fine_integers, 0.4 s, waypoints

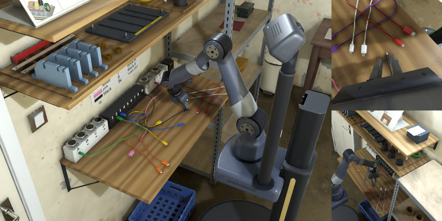R 452 -129 960, -18 -43 -88, -92 39 0, 27. Base. Camera -216 1256 2085, 39 -69 -60, -88 -48 -1
45191,-12913,95970,14920,-22625,3792,2661,0,0,0

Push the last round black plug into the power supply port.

44903,-13021,93264,14373,-22902,3717,2661,1,0,0
